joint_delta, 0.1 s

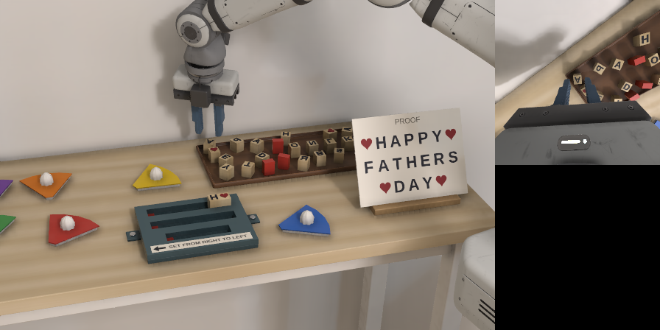R joints -29 61 59 -11 57 77, 710 315 58, 14 -11 -98, -67 -74 -1, 28. Torso joints 497. Base. Camera -492 886 743, 76 -41 -50, -47 -88 1

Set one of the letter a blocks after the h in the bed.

R500514500498485504500 B500500500
